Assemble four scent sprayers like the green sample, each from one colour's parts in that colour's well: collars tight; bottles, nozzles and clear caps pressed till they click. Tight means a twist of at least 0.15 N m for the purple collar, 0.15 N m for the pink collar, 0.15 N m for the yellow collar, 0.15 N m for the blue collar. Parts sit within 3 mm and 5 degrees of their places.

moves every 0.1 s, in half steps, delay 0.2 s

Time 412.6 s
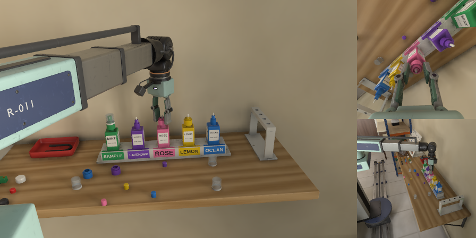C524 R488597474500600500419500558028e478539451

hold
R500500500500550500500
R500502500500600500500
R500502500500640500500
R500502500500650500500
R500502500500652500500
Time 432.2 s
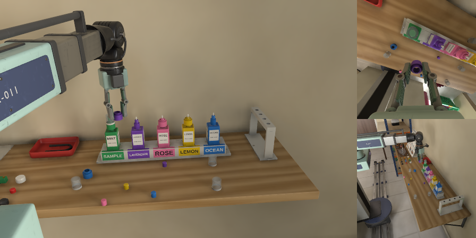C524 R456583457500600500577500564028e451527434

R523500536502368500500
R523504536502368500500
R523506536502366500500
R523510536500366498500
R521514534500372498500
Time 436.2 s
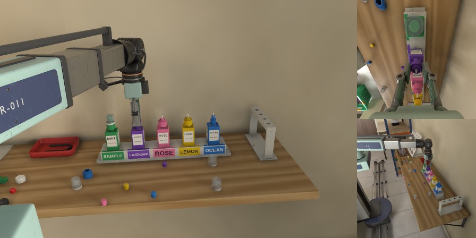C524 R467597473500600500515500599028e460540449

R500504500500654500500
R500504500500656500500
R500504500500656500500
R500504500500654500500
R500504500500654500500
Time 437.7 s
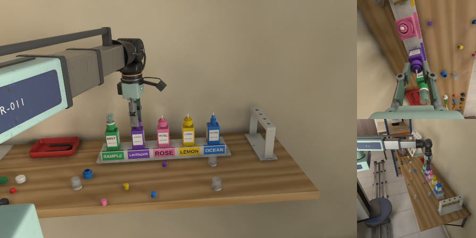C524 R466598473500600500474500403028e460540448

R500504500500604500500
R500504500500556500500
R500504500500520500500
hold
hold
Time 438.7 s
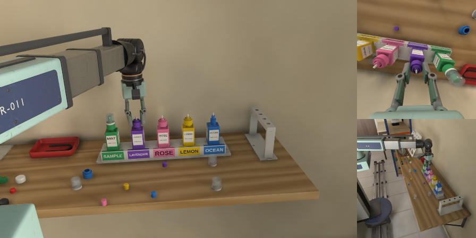C524 R466598473500600500400500491028e460540449

hold
hold
R500500500
hold
hold
hold
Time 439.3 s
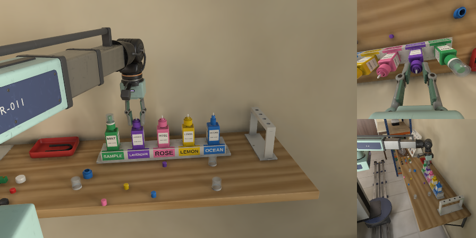C524 R466598473500600500400500505028e460540448

R500500500500500500510
R500500500500500500509
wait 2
R500500500500496500500
R500502500500460500500
R500502500500412500500
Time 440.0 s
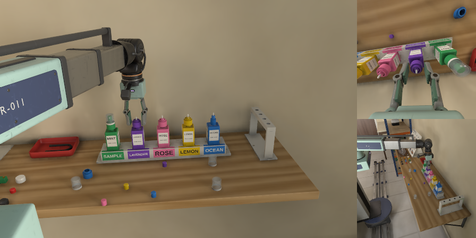C524 R466598473500600500400500505037e459540448

R500502500500372500500
R500502500498354500500
R500500500498348500500
R500500500500348500500
R500500498500348500500
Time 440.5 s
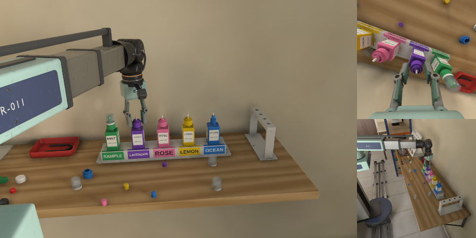C524 R466598473500600500422500437037e460540449

R500500498500348500500
R500500500500346500500
R500500500500346500500
R500500500500348500500
R500500500500348500500
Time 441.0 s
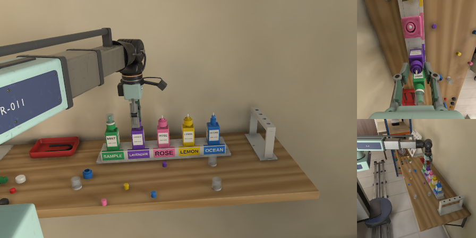C524 R466598473500600500511500401037e460540448

R500500500500348500500
R500500500500346500500
R500498500500346500500
R500498500500348500500
R500500500500348500500
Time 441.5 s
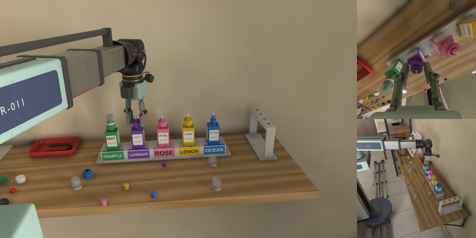C524 R466598473500600500594500467037e460540448

R500500500500348498500
R500500500500346498500
R500500500500346500500
R500500500500348500500
R500500500500348500500
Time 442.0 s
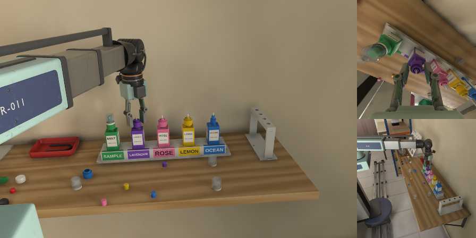C524 R466598473500600500562500578037e460540448

R500500500500348500500
R500500500500346500500
R500500500500348500500
R500500500500350500463
R500500500500388500500
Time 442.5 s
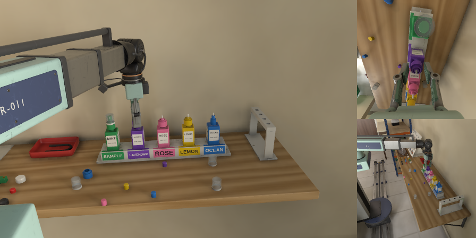C524 R466598473500600500457500590037e460540449

R500500500500436500500
hold
R500500500500498500500
R500500500500540500500
R500500500500588500500
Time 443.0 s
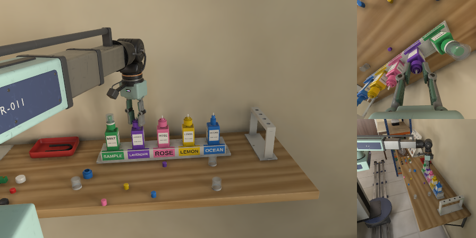C524 R466598473500600500413500549028e460540449

R500500500500630500500
R500502500500646500500
R500502500500652500500
R500502500500652500500
R500502500500654500500
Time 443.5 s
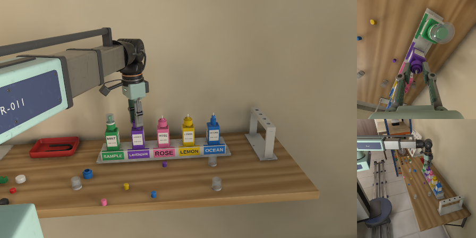C524 R466598473500600500467500595028e460540449

R500502500500654500500
R500502500500654500500
R500502500500652500500
R500502500500652500500
R500504500500652500500
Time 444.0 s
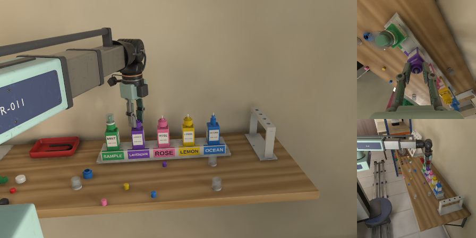C524 R466598473500600500563500578028e460540449

R500504500500654500500
R500504500500654500500
R500504500500654500500
R500504500500652500500
R500504500500652500500
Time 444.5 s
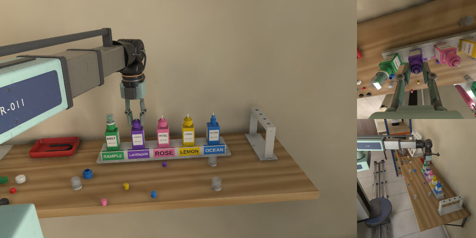C524 R466598473500600500594500466028e460540449

R500504500500652500500
R500504500500652500500
R500504500500654500500
R500504500500654500500
R500504500500654500500
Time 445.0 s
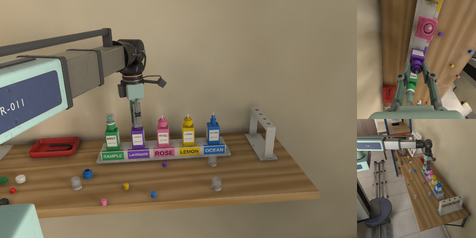C524 R466598473500600500522500403028e460541449

R500504500500652500500
R500504500500652500500
R500504500500652500500
R500504500500650500500
R500504500500614500500
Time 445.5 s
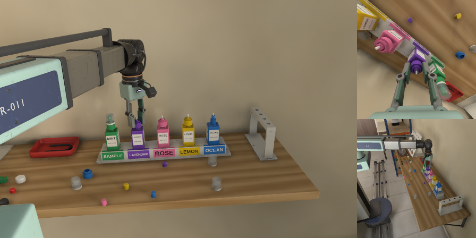C524 R466599473500600500422500438028e460541449

R500502500500564500500
hold
hold
hold
R500502500500500500510
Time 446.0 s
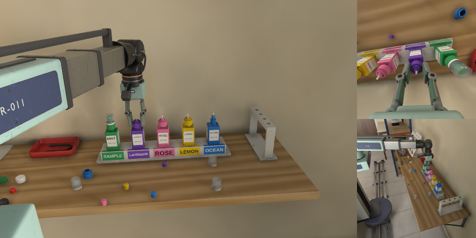C524 R466599473500600500400500505028e460541449

R500502500500500500509
hold
hold
R500500500500496500500
R500500500500458500500
R500500500500410500500
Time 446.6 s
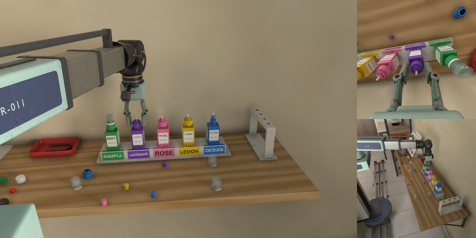C524 R466599473500600500400500506037e460541449

R500500500500370500500
R500498500500354500500
R500498500500350500500
R500498500500352500463
R500500500500388500500
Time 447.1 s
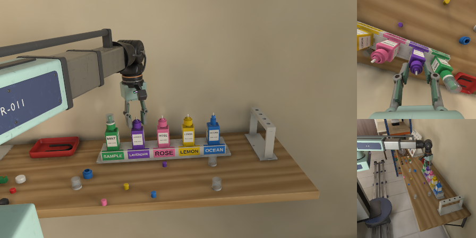C524 R466599473500600500422500437037e460541448

R500500500500436500500
hold
hold
hold
R500500500500502500500
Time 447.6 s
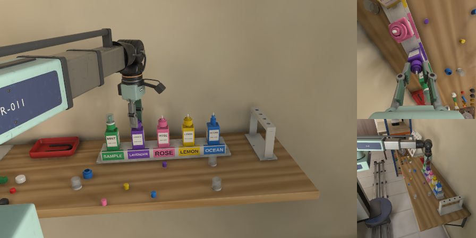C524 R466599473500600500472500404027e460541448

R500500500500534500500
R500500500500576500500
R500502500500612500500
R500502500500628500500
R500502500500632500500
